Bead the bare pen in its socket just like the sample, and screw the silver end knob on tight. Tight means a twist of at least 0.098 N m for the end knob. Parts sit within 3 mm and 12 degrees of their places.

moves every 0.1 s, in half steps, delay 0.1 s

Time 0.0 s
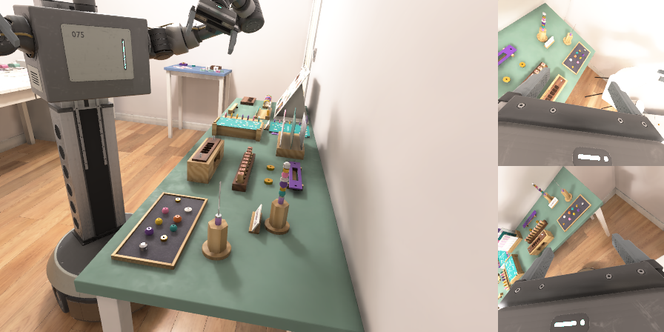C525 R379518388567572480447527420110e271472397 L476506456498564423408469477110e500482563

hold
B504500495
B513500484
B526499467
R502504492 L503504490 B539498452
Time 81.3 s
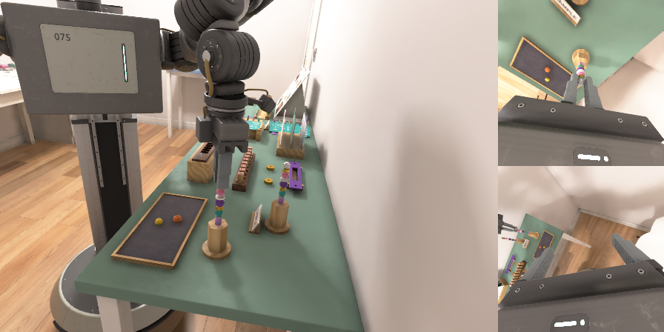C525 R351518350552572454418527449110e256472403 L495562361500600500526500403014e502475422

L499500502500624500500e498498499
L501500503500624500500e502502501
L502500501500624500500e502502501
L502500501500626500500e500500500
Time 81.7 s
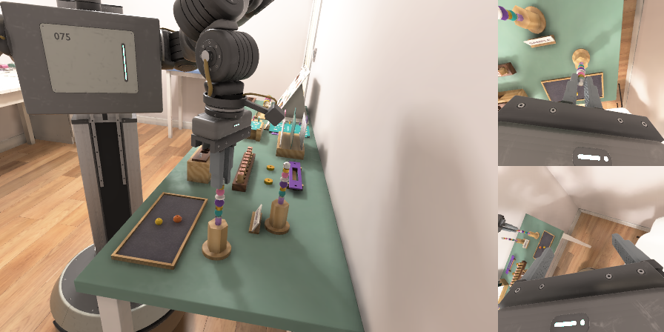C525 R351518350552572454418527449110e256472403 L495562361500600500442500419014e503475422

L502500501500626500500e500500500
L502500501500624500500e502502501
L502500501498624499500e500498500
L502500501498626499500e500498500
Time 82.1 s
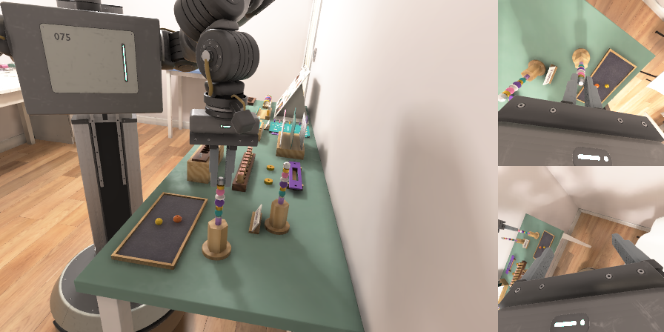C525 R351518350552572454418527449110e256472403 L495562361500600500400500494014e503475422

L502498501500626500500e500498500
L502498501500624500500e498498499
L501498498500624500500e500502500
L500500500498624499500
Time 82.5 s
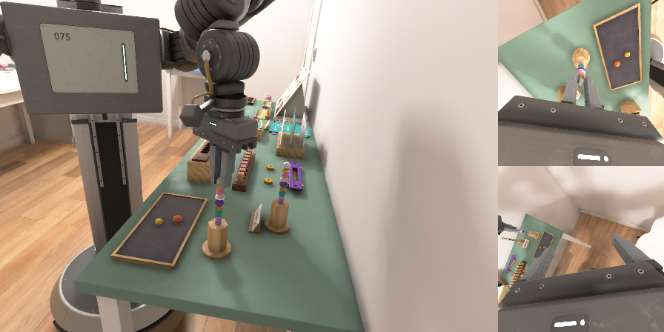C525 R351518350552572454418527449110e256472403 L495562361500600500433500575014e503475422

L500500500500624500500e500500500
L500500500500626500500
L500500500500616500500
L499500502500574500500
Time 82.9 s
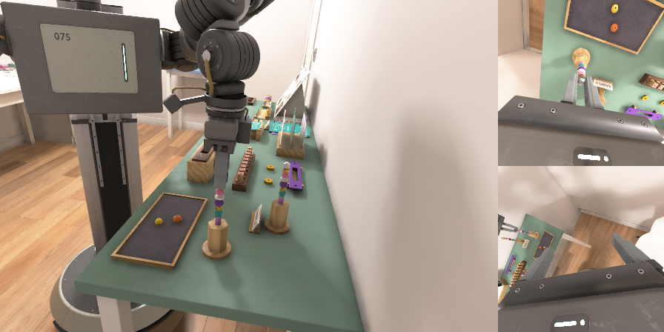C525 R351518350552572454418527449110e256472403 L495562361500600500516500599014e502474422

L499500502500532500500
hold
hold
L499500502500500500520
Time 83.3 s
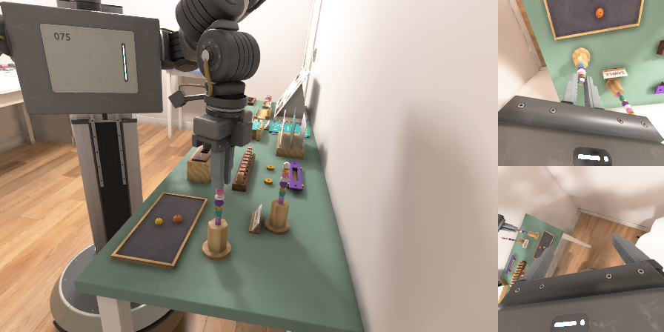C525 R351518350552572454418527449110e256472403 L495562361500600499548501588014e501472422

hold
hold
hold
L502498501
